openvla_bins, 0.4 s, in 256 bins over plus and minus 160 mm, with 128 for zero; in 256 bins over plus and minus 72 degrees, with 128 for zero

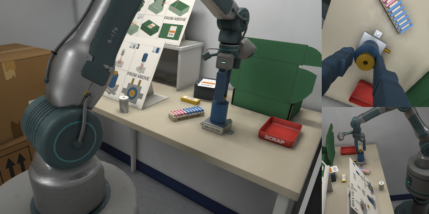R 214 -45 870, -4 92 40, 42 -34 84, 42. Camera 432, 3 -91 -41

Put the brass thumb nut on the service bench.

135 133 118 125 211 164 120
